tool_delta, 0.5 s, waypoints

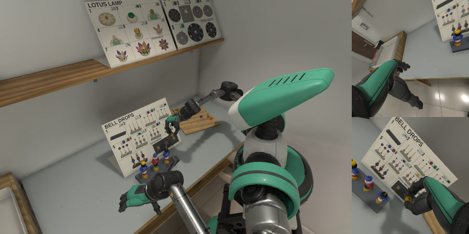R -17 702 873, -1 100 0, -83 -1 56, 11, tips 16 32 124, 24 57 125, 7 59 125, -10 43 56, -22 41 51. L -112 652 411, 0 100 -1, 95 -1 -31, 96, tips 15 12 123, 21 -106 124, 4 -106 125, -13 -107 122, -28 -104 102. Base. Camera 883, 0 56 83, 100 0 0

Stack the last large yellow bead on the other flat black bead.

R568498499500501494489t500509498i499496499m500494497r500500500l500500500 L500500500500500500500
